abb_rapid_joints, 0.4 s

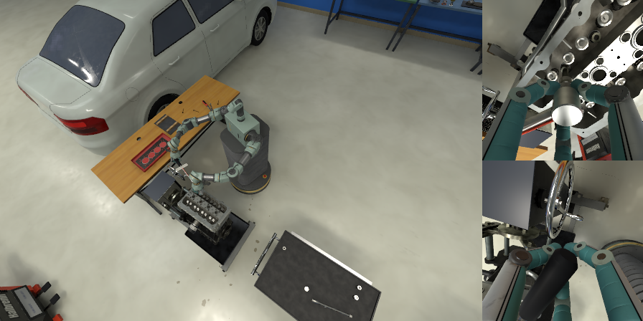R joints 81 30 -68 75 105 -115 -101, 655 -218 934, 25 -1 -97, -97 0 -25, 4, tips 0 -10 147, 9 5 147, -8 4 146. L joints 96 26 -92 68 119 -106 -16, 653 192 962, 17 5 -98, 3 100 5, 15, tips 0 21 146, 12 -5 145, -12 -5 145. Torso joints 321. Base. Camera 649 962 2515, -25 -43 -87, -78 62 -9
T_ROB_R: MoveAbsJ [80.8,30.0,-67.7,75.1,105.4,-115.1,-101.4], vmax, fine, tool0;
T_ROB_R: g_MoveTo 4.1;
T_ROB_R: Set_thumb [0.0,-10.2,146.5];
T_ROB_R: Set_index [8.9,5.4,146.8];
T_ROB_R: Set_middle [-8.4,4.5,146.2];
T_ROB_L: MoveAbsJ [96.2,25.6,-91.5,68.2,119.4,-105.9,-15.9], vmax, fine, tool0;
T_ROB_L: g_MoveTo 15.1;
T_ROB_L: Set_thumb [0.0,20.8,145.6];
T_ROB_L: Set_index [11.8,-4.8,145.2];
T_ROB_L: Set_middle [-12.0,-5.5,145.2];
Set_torso [320.6];
Set_base [0.0,0.0,0.0];

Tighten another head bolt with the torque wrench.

T_ROB_R: MoveAbsJ [79.0,37.9,-73.5,97.3,107.9,-115.0,-74.5], vmax, fine, tool0;
T_ROB_R: g_MoveTo 0.0;
T_ROB_R: Set_thumb [0.0,-6.3,144.8];
T_ROB_R: Set_index [9.0,5.3,146.2];
T_ROB_R: Set_middle [-7.7,1.8,146.1];
T_ROB_L: MoveAbsJ [95.3,27.0,-89.7,71.3,117.5,-106.3,-25.0], vmax, fine, tool0;
T_ROB_L: g_MoveTo 25.8;
T_ROB_L: Set_thumb [1.0,-14.2,122.7];
T_ROB_L: Set_index [-18.0,21.3,113.3];
T_ROB_L: Set_middle [15.3,15.4,120.1];
Set_base [-0.1,0.0,0.0];
